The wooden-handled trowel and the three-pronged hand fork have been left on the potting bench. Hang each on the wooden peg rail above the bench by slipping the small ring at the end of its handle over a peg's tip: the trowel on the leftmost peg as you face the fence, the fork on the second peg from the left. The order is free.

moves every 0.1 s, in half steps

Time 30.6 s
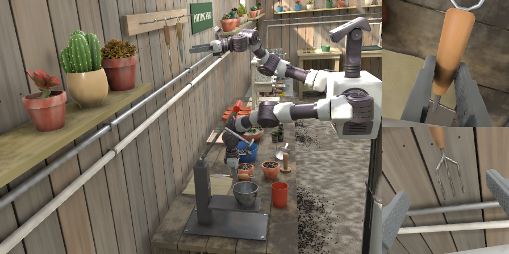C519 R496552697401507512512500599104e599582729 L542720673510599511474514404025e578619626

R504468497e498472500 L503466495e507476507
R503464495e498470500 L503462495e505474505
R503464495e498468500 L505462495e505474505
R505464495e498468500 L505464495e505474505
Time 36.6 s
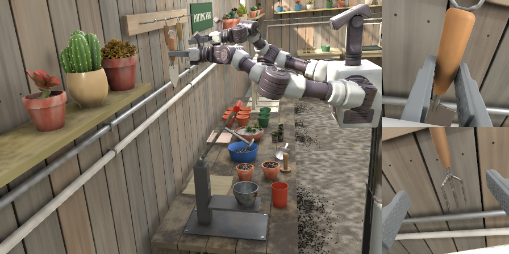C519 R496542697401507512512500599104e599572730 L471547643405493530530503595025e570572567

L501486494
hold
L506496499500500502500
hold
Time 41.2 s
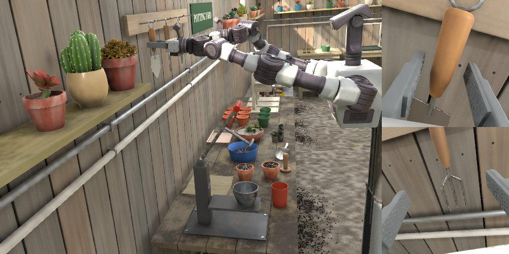C519 R496542697401507512512500599104e599572730 L451537650405491529530500596052e572565598

L546502483500500502540e485512417
L561504474502500502540
L572504470502500500540
L582508471500500500536
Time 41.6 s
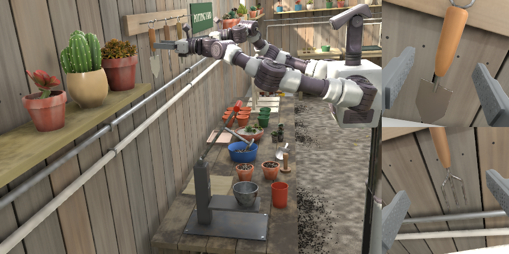C519 R496542697401507512512500599104e599572730 L462538645405490529529499596081e570568580

L585512473
L574520478
L560520483e505512453
L545518489e505510467
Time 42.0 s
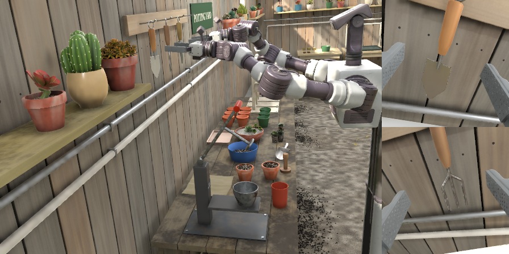C519 R496542697401507512512500599104e599572730 L476541641405489529529499596104e570571565

L527508492
hold
hold
hold
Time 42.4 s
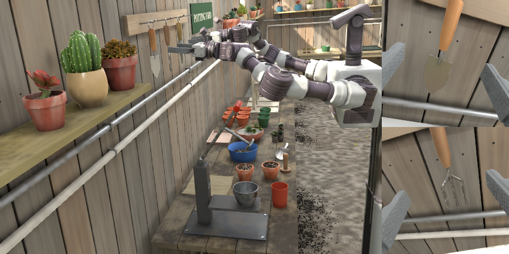C519 R496542697401507512512500599104e599572730 L477542641405490529529500596104e571572562

L504498501
hold
hold
hold
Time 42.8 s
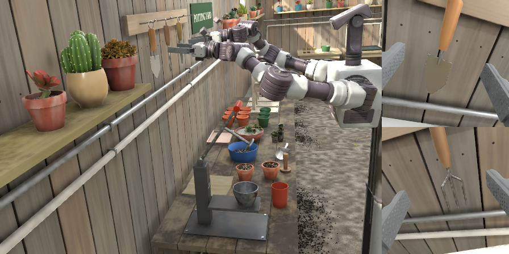C519 R496542697401507512512500599104e599572730 L477542641405490529529500596104e571572562

hold
hold
hold
hold
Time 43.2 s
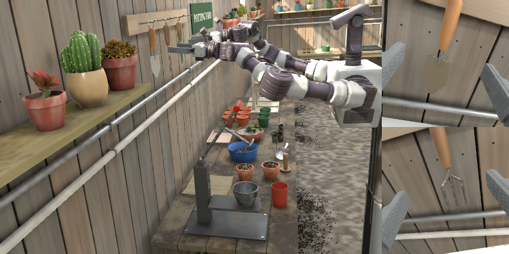C519 R496542697401507512512500599104e599572730 L478542641405490529529500596104e571572562

done
